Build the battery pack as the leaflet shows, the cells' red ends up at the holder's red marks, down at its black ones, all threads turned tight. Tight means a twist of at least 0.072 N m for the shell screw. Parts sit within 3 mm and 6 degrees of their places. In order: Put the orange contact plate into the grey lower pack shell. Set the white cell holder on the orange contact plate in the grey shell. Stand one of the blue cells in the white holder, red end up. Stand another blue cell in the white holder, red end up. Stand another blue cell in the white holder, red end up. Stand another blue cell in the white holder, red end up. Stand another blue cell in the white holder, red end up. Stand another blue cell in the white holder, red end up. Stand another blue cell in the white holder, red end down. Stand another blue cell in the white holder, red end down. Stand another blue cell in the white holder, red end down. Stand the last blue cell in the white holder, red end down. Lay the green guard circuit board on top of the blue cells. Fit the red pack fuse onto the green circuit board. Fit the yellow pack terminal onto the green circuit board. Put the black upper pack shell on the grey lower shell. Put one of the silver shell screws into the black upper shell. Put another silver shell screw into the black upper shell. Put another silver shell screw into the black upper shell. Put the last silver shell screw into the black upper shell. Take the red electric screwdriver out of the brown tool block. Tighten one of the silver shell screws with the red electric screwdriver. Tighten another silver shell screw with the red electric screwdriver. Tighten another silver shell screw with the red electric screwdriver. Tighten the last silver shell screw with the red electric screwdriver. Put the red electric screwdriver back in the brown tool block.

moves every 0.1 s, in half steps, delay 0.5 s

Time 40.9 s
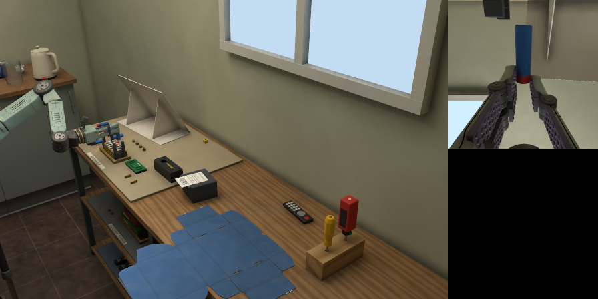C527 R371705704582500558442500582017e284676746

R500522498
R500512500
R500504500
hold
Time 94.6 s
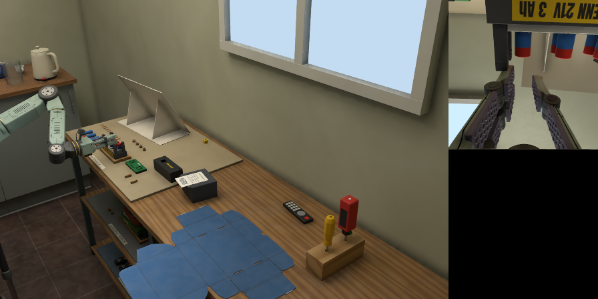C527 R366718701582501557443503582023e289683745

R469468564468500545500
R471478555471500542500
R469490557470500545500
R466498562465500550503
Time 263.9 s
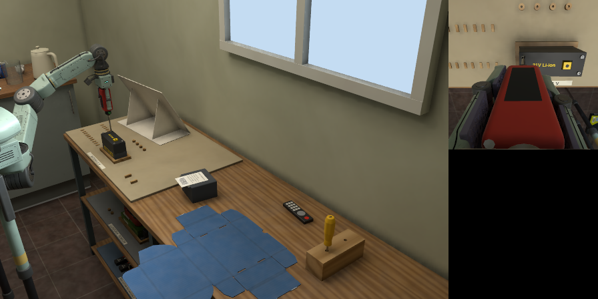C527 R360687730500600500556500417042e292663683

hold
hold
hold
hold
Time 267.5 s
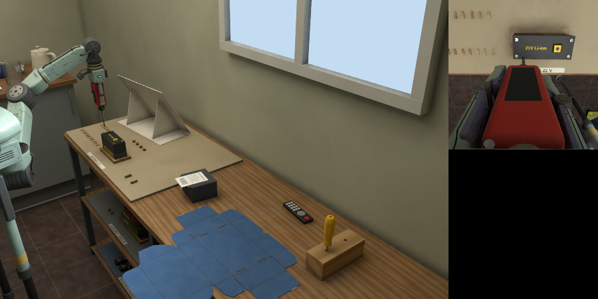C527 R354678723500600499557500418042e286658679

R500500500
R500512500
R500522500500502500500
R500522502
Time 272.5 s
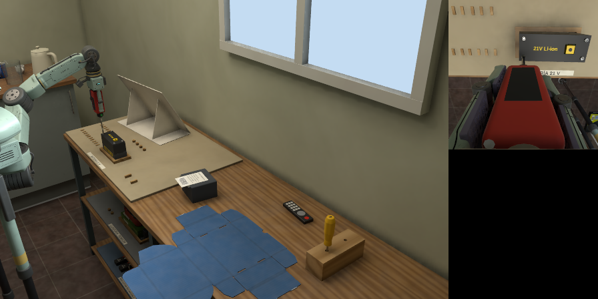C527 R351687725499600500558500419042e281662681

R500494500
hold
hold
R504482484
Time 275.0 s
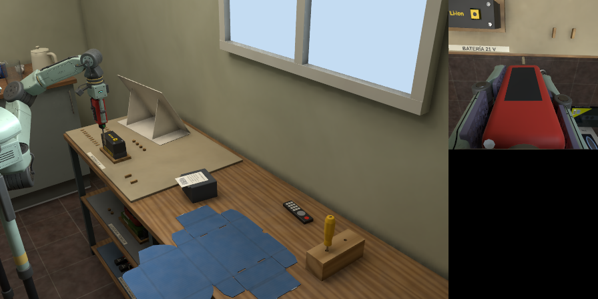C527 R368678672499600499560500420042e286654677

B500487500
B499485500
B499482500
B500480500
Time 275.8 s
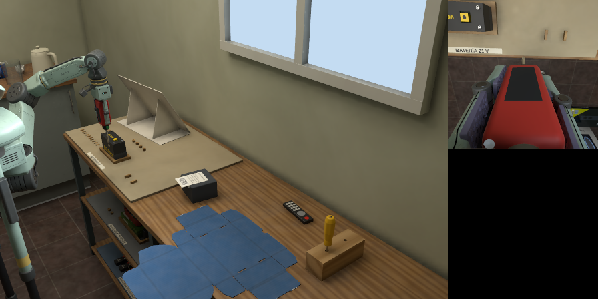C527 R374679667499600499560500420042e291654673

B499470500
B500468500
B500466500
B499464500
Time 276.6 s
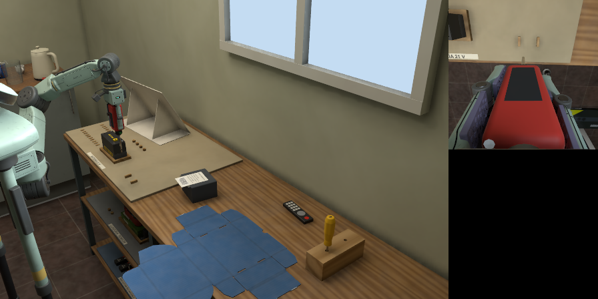C527 R391678653499600499560500420042e308654659

B499457500
B499455500
B499454500
B500455500
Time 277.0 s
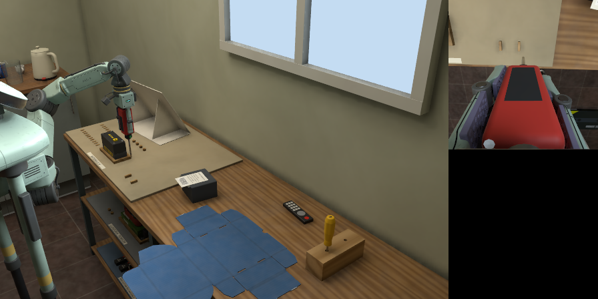C527 R403678643499600499560500420042e320654649

B500455500
B499453500
B499452500
B499452500
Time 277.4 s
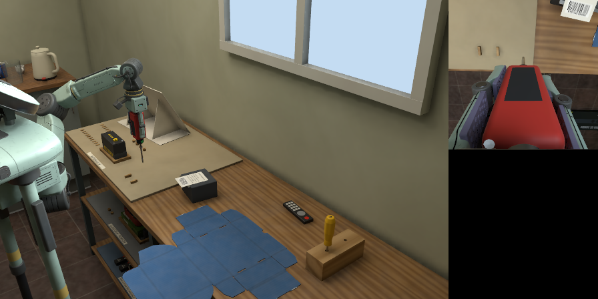C527 R417679631499600499560500420042e333654638

B499452500
B499451499
B499452499
B499452500
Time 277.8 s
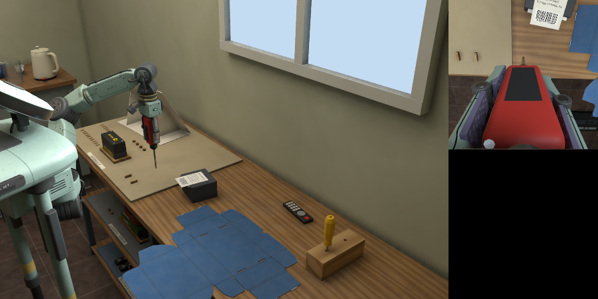C527 R432679618499600499559500420042e348654625

B499452501
B499453500
B499453500
B499454500
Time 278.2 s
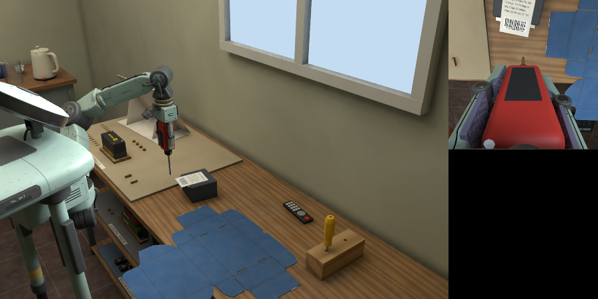C527 R448678605499600499559500420042e364654612

B499455500
B499455500
B499456500
B499456500
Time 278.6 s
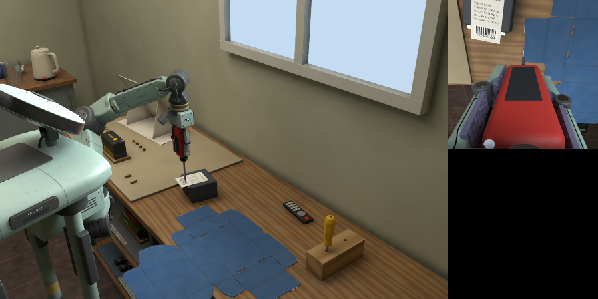C527 R463678593499600499559500420042e379654599

B499457500
B499460500
B500461500
B500463500
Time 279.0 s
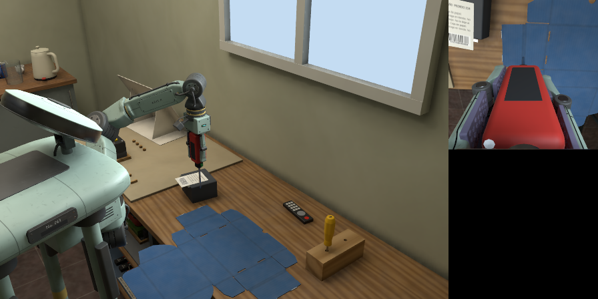C527 R477678580499600499559500420042e393654587

B499464500
B499466500
B499468500
B500470500
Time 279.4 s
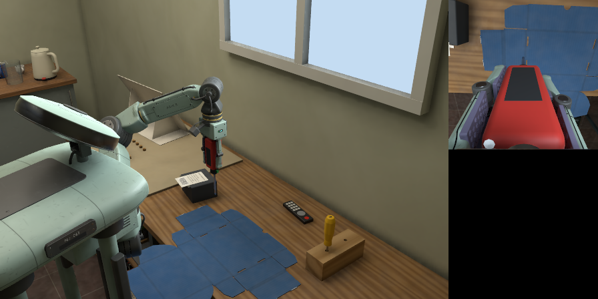C527 R491678569499600500559500420042e407654576

B500472500
B499473500
B499476500
B499477500
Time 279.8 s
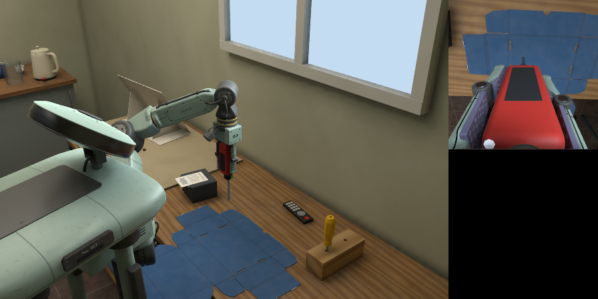C527 R502678559499600500559500420042e419654566

B500480500
B500482500
B500484499
B500486500
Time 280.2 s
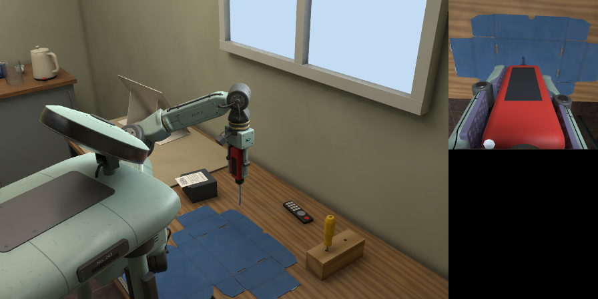C527 R511679552499600499559500420042e428654558

B500489500
B500492500
B499494500
hold
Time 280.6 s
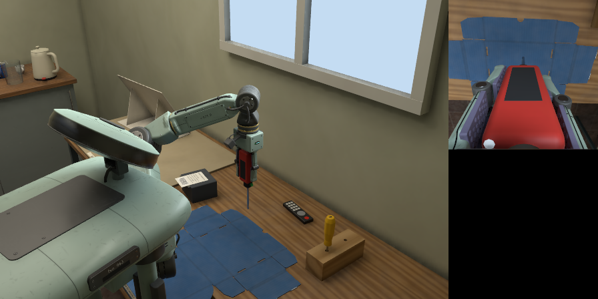C527 R517679547499600499559500420042e434654553

hold
hold
hold
hold
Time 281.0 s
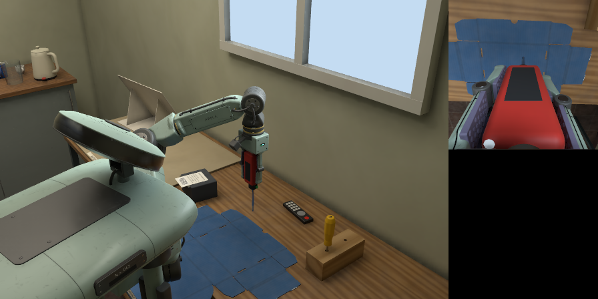C527 R520679544499600499559500420042e438654550

R525500492
R554502484e556502509
R589504476e591506510
R608508471e609506506
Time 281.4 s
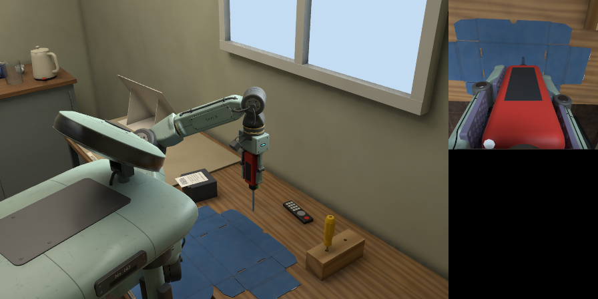C527 R521679544499600499559500420042e439654549

R621508465e620504494
R625508464e625510487
R627510464e634526483
R625512464501502498500
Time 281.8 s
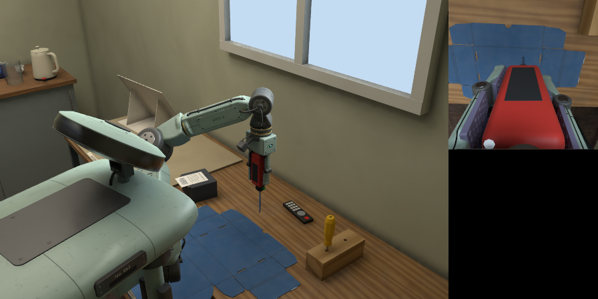C527 R528679542499600499559500420042e444654550

R625512464
R623510465
R623514465
R612520470e597516426
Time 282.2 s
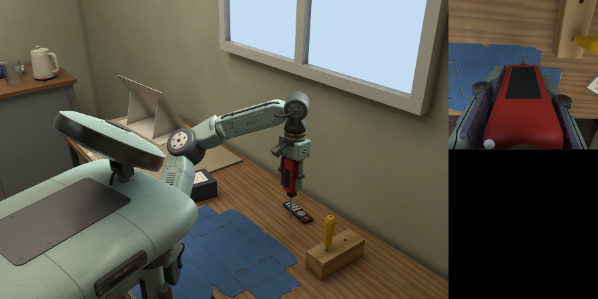C527 R553681535498600499559500420042e469656549

R579528478e565516448
R548530488e535516475
R520520497e512510497
R506508500e502504500
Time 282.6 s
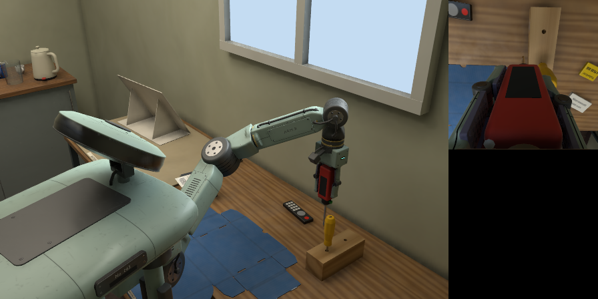C527 R579684528498600499559501419042e496660541

hold
hold
hold
hold
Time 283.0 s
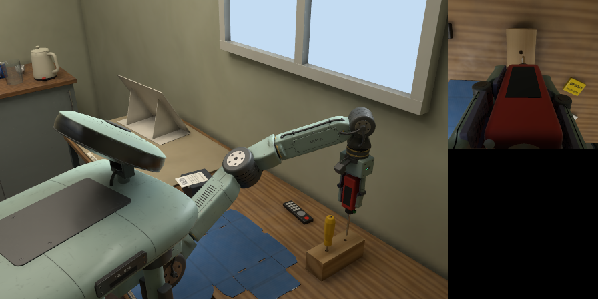C527 R594690524499600500559501419042e511664530

R497506505
R497516511500498500500
R497522511
R498520507
R499516502
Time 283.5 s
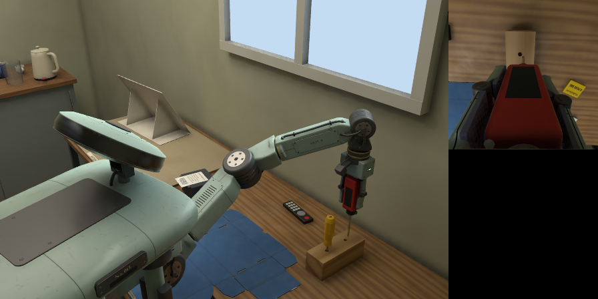C527 R594690524499600500559500419042e511664530

R498514500
R500508500
hold
hold
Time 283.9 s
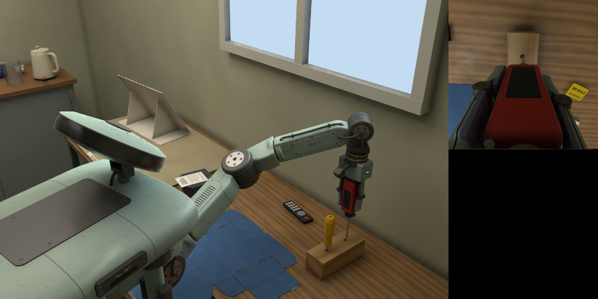C527 R593694526499600500559500420042e510666532

hold
R500518500
R500540500501500498500
R500558502e486518526
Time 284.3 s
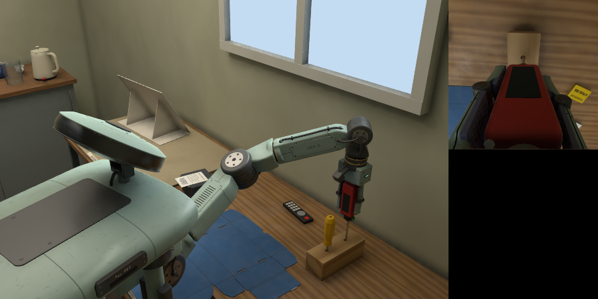C527 R593697526499600500559500420042e509667534

R503580503e488528528
R506592507497500505500e494536526
R501550504499500502512e498522515
R498510499501500498500
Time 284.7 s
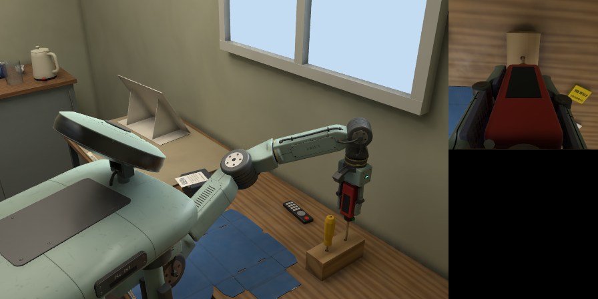C527 R593697526500600500559500420042e509668535

hold
hold
hold
hold
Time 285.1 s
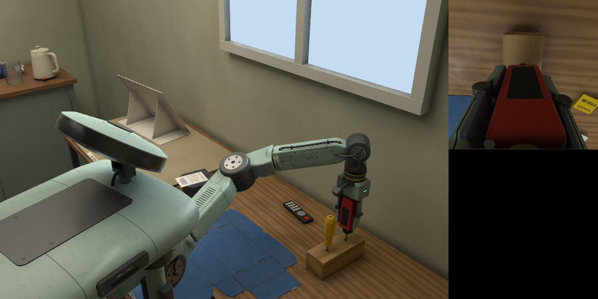C527 R594710526499600499560500420042e507672539

R500474500500500500503
R500444500500500500506
R500414500
R500400500500500500505e515456455
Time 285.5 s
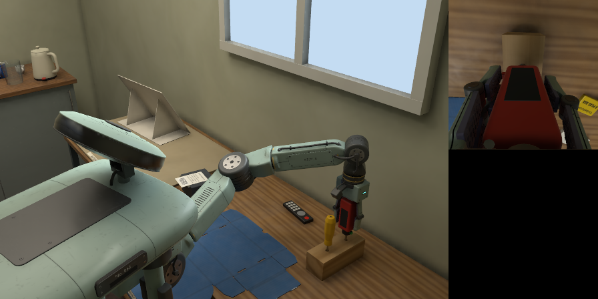C527 R593711526500600500559500420054e507673540

R496394499e515450447
R486400495e509454452
R457426484
R428454475
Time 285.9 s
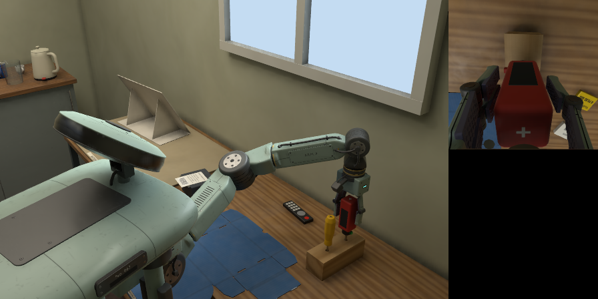C527 R593703526500600500559500420060e508671539

R422482478
R437494481
R464502488
hold
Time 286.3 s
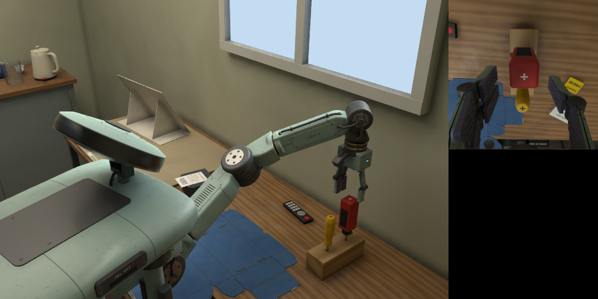C527 R591682525500600499560499420065e510662529

hold
hold
hold
hold
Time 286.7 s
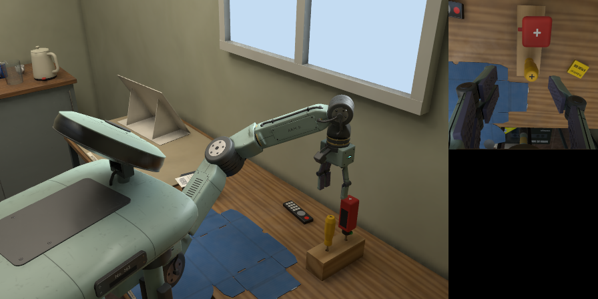C527 R577678521501600500559500420065e499658536

hold
hold
hold
hold
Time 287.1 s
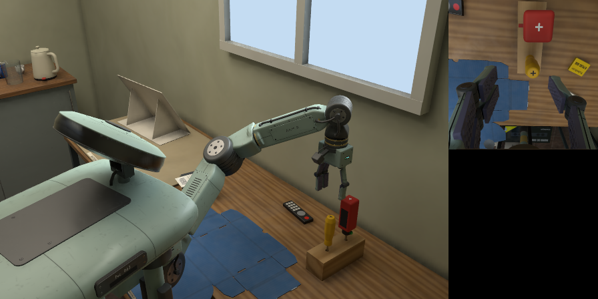C527 R577678521500600500559500420065e497658537

hold
hold
hold
hold
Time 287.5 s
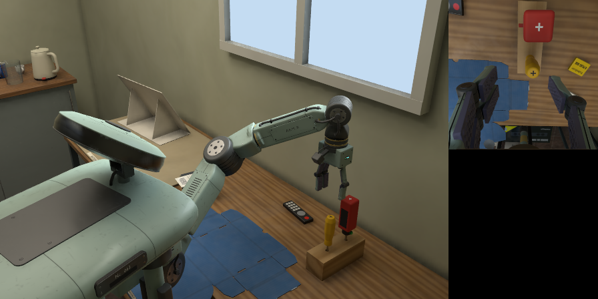C527 R577679521500600500559500420065e497658537

hold
hold
hold
hold
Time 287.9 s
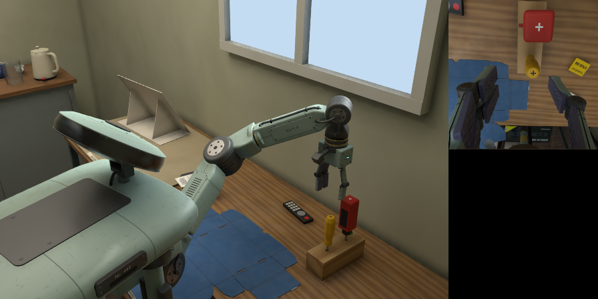C527 R577679521500600500559500420065e497658537

done
